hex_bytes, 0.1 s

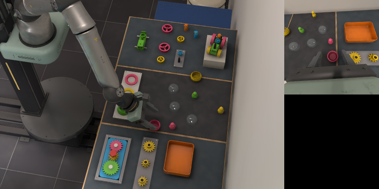R 12 1450 810, 64 77 -6, -11 1 -99, 66. Base. Camera 1514, -2 84 54, 100 2 0

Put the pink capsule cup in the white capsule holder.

7F380481A800800800660800800800
